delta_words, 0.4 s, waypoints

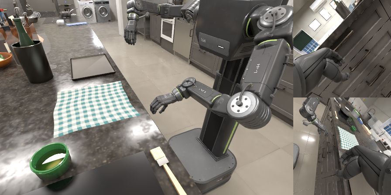R -76 265 952, 2 100 1, -24 2 -97, 26, tips 13 20 104, 18 59 105, 3 59 105, -10 59 102, -23 61 92. L 47 508 614, -38 92 -10, 91 39 17, 31, tips 13 -18 104, 18 -61 105, 3 -61 105, -10 -62 102, -23 -63 92. Camera 1319, 0 57 82, 100 1 0

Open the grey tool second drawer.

R down 15 near 28 tipnear 2 ccw 19 tipleft 5 open 1t500499500i500499500m500500500l500501500 L left 54 down 57 away 22 tipnear 2 ccw 11 tipleft 13 open 1t500500500i500500500m500501500
